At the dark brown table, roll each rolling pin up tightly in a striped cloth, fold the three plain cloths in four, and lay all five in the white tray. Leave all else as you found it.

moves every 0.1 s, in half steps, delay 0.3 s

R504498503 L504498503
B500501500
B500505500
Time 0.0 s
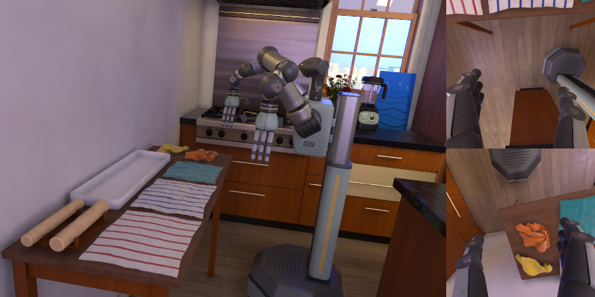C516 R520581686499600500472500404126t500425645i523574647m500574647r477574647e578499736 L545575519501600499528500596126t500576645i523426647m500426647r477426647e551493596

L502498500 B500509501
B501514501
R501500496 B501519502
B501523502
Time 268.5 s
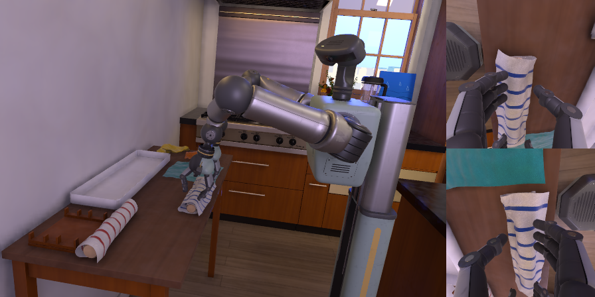C516 R491617563474597504596526487039t500470645i523527647m500527647r477527646e539517621 L485618521474597504405474514038t500529645i523473647m500473647r477472646e513519452

R502500500506500533500t500507498i500496499m500496499r500496499 L500502500504500533500t500496500i500504500m500505500r500505500
R500504500504500533500t500501500i500498500m500498500r500498500 L502506500504500531500t500498499i500503499m500502499r500501499e496502530
R502510500504500529500t500500501i500499500m500499500r500501500 L502508500504500529500t500492497i500505498m500504498r500503499
R502512500505500525500t500504499i500497499m500498499r500498499 L500510500503500525500t500499500i500501500m500501500r500500501
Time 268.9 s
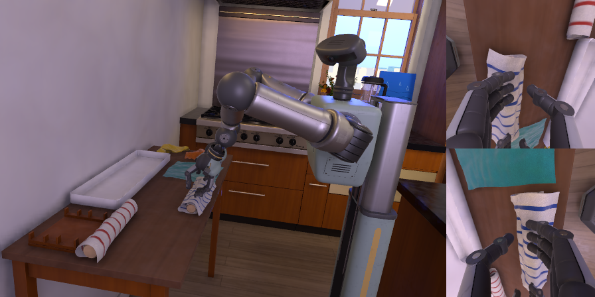C516 R490615563452587507586549488021t500480645i523518647m500518647r477518646e538516620 L484617521451587507414451512019t500519645i523482647m500482647r477483646e512518453

R500512500504500517500t500500501i500499500m500499500r500499500 L500514500502500516500t500495499i500503500m500503500r500502500
R498514500t500501500m500500501r500500501 L500514500501500508500t500492497i500505499m500505499r500505499
R500514500500500502500t500505499i500497500m500497500r500498500 L500512500t500500501i500501500m500500501r500501500
R502512500t500501500i500500501m500499500r500500501 L500512500t500504502i500498501m500498501
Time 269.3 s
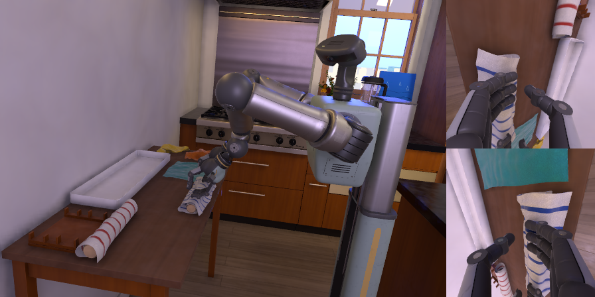C516 R490617563435575509575566490016t500482644i523515646m500516646r477517646e535519615 L484619521435576509425435511012t500515644i523486646m500485646r477484646e511520460

R498508500t500502500i500499500m500498500r500498500 L498510500i500496501r500498501
R490504501t500499501i500501500m500501500 L490504501
R486502502500500502500r500501501 L486500502500500502500
R484502502i500502500 L486500502m500498500
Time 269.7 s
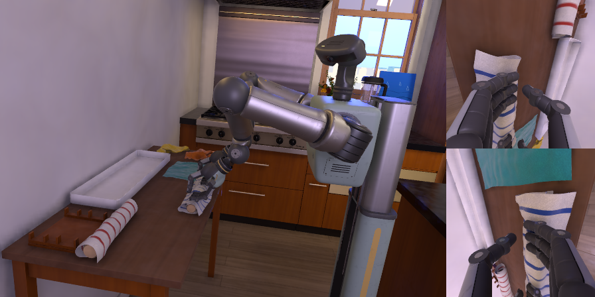C516 R489620564434574509574567490013t500484644i523514647m500514646r477514646e534522615 L483622521434574509427433511010t500514644i523487646m500486647r477486646e511522461

R486502502m500502501r500502501e500498498 L486502502r500498500
R486502502502500502500r500503501e499500496 L484502500502500502500i500497501r500498501
R484502502i500503501m500503501 L486502500m500497501r500497501
R486502502m500503501r500504501 L486502502i500496501
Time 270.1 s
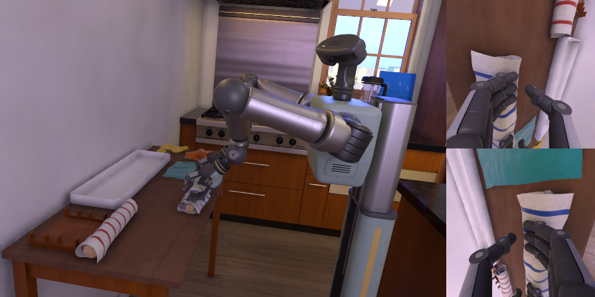C516 R486620564433574509573568490013t500483645i523513646m500513646r477513646e534522616 L480622522433574509427432511012t500517645i523487646m500486646r477486646e510523460

R486504502500500502500 L484502502499500504500
R484504502501500506500i500503501r500504501 L484504502501500506500m500497501
R484504502501500508500m500503501 L484504502501500508500i500495501
R484504502501500508500 L484504502503500508500m500497501r500497501
